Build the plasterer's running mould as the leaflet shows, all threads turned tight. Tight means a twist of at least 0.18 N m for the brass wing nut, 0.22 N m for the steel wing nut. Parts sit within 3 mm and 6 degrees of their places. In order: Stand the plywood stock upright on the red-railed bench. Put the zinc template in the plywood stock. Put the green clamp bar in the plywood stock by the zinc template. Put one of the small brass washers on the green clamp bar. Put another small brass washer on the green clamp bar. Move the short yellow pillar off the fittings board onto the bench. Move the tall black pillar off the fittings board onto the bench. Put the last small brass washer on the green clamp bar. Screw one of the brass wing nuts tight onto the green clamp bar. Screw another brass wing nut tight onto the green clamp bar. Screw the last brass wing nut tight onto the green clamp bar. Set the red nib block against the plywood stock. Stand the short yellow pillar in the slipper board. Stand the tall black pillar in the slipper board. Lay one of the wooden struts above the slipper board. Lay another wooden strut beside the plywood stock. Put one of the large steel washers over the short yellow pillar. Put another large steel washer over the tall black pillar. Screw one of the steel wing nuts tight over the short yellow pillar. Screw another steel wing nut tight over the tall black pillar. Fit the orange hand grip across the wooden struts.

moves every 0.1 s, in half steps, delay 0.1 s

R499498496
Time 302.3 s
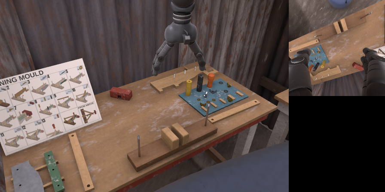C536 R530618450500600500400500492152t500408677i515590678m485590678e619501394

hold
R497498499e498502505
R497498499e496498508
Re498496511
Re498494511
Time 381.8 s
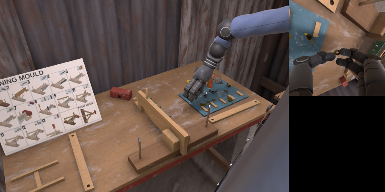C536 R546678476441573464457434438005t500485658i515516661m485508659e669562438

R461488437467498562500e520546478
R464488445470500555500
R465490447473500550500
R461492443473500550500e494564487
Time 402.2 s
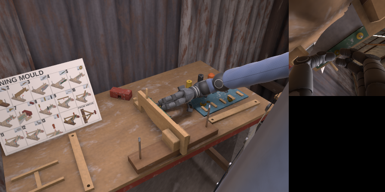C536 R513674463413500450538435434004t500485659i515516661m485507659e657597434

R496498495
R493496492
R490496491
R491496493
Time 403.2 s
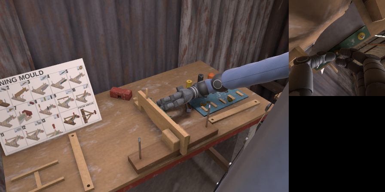C536 R511674462413500450538435434004t500485659i515516661m485507659e656598434

Rt500497500i500503500m500503500
Rt500495500i500505499m500507500
Ri500502499m500510501
Rt500498500
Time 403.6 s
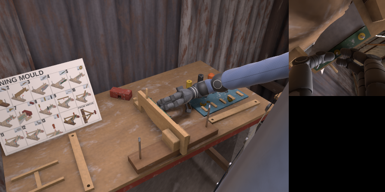C536 R511674461413500450538435434012t500481658i515519661m485511659e656598434

hold
hold
hold
R515496506m500501500
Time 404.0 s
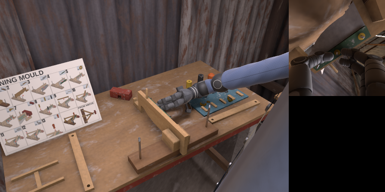C536 R511674461413500450538435434016t500480659i515519661m485518660e656598434

R531496515t500501500i500498499m500499500
R542496524500500494500m500499500
R546496524499500484500t500501500
R555494532496502465500i500499500
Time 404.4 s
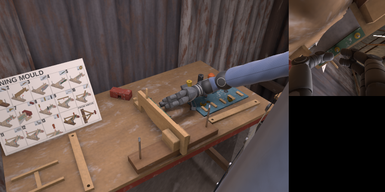C536 R521674467413507451532432434014t500481658i515518660m485517660e659593434

R567494536494504447500e532422514
R573492538494508434500e535422509
R573492534494512428500e527424510
R568492532496516427500e515426514
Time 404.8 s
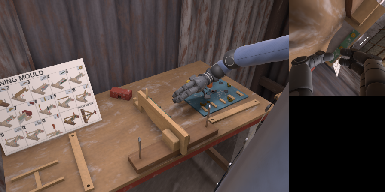C536 R535674475420539455497422437014t500481659i515517660m485517660e668576435

R565494530496520427500e507432514
R561496530499524429500
R559496530503528429500
R561496530506530430500
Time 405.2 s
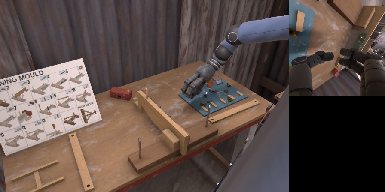C536 R552675483445578469443439446014t500481659i515517660m485517660e671564436

R561500530508534432500
R561504530512538437500
R564506531517540439500e469482521
R567514534520540442500e459484527
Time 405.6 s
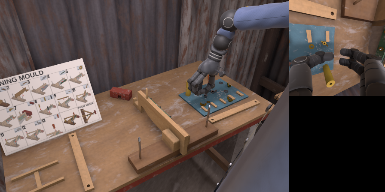C536 R567677490479597488410476464014t500481659i515517660m485517660e668559439

R564522533520538449500e458490525
R546530522517526463500
R527532512510514480500
R512522504505506490500
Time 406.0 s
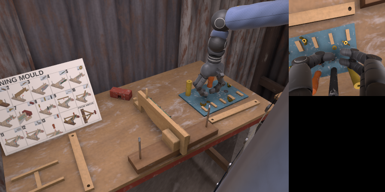C536 R577684495500600499402500479014t500481659i515517660m485517660e662558443

hold
hold
hold
R499514496502500499500
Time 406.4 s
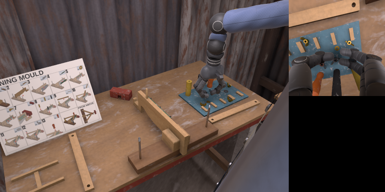C536 R577684496501600500402501479014t500481659i515517660m485517660e661559443

R499530498
R499536498502502499500
R499532498
R499524496
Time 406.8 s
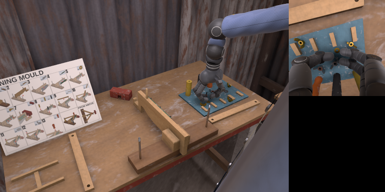C536 R577692496502600500402502480014t500481659i515517660m485517660e659562444

R501518496
hold
R499502498m500501501
hold
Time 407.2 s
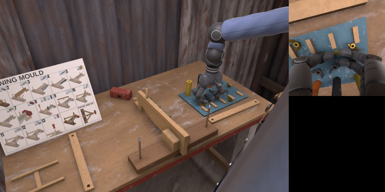C536 R577694496501600501402501480013t500481658i515517659m485517659e659563443

Ri500501501
hold
R499500498
R499498498t500504501i500497501m500497501
Ri500496501m500496501
Rt500505500m500495500
Rt500499500i500501500m500495500
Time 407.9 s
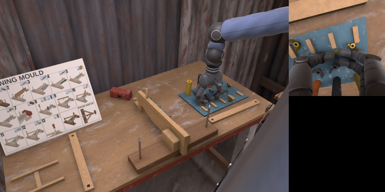C536 R577694496501600501402501480009t500484659i515515660m485514660e659563443

Ri500501500m500495500
Rm500495500
Rt500501500i500499500m500500499
Rt500503499i500498499m500500499
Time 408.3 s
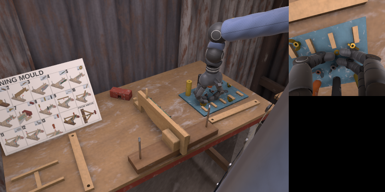C536 R576694496501600501402502480006t500483658i515516660m485509660e659563443

Rt500504498i500497499m500500499
hold
hold
Rt500502500i500498500
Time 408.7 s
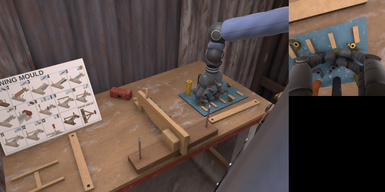C536 R577694496501600501402502480006t500484658i515516660m485509659e659563443

Rt500499500i500499500
Rt500498500i500502500m500502500
Rt500497500i500503500m500504500
Rt500497500
hold
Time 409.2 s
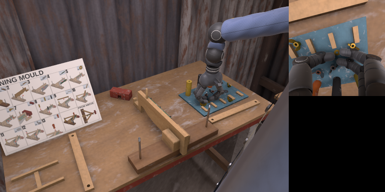C536 R577694496501600501402502480010t500482658i515517659m485512659e659563443

Ri500503501
Rt500498501
Ri500503501
hold
Ri500503501
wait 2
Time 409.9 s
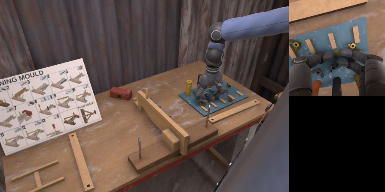C536 R577694496501600501402502480013t500481658i515519659m485513659e659563443

R499482496i500502502
R499464496
R497446499500502500500t500501500i500498500m500504500
R497438499500504500500i500496499m500504501e506476500
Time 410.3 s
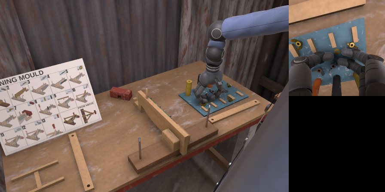C536 R576688496501600501402501480015t500480658i515521661m485513659e661561443

R496438499500506500500m500504501
R494446502500506500500i500498500
R494468500
hold
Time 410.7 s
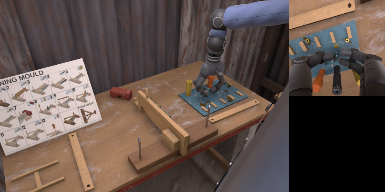C536 R576677496501600501401501484014t500481658i515517660m485517660e662556443

hold
hold
Rt500500501m500501501
Rt500492508i500509507m500509508
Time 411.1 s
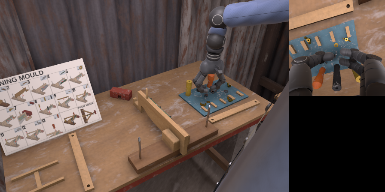C536 R575677496501600501401501484014t500481658i515517660m485517660e662556443

Rt500472519i500531519m500531519
Rt500445519i500550519m500549519
Rt500443510i500556510m500556510
Rt500458500i500538501m500539501
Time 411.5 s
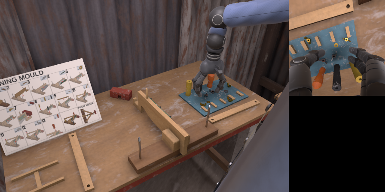C536 R575677496501600501401501484129t500423680i515574681m485574682e662556443

Rt500479496i500520497
Rt500491497i500511497m500511497
Rm500507498
Rt500498499i500505499
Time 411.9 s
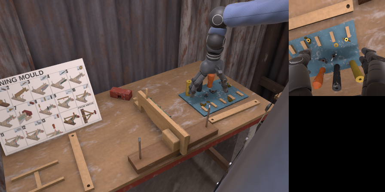C536 R575677496501600501401501484152t500409677i515589678m485589678e662556443

R499494498t500505500i500496500m500497500
R491482503500502500500t500513500i500487500m500488500
R480470509500504500500t500513500
R473462514500506500500t500510499i500489499m500490499
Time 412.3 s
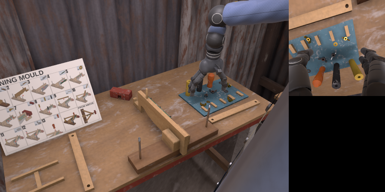C536 R573674498501600501401501486133t500422677i515577678m485578679e660556444

R472458516500508500500t500506500i500489500m500490500
R468460517500510500500t500505500i500488500m500489500e468482517
R466462518500510500500t500505500i500488500m500489500e459468523
R463464521500510500500t500507500i500488500m500489500e458464521
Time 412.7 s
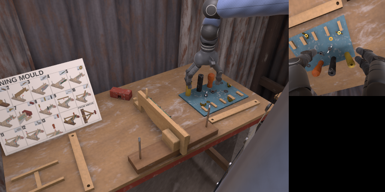C536 R566666503501600501400501493112t500429677i515563678m485565678e654551447

R463468521500510500500t500508500i500488500m500489500e455470522
R461476522500508500500t500508500i500488500m500489500e449472524
R459484523500506500500t500508500i500488500m500489500e446472523
R463496521502506499500t500509500i500488500m500489500e448474520
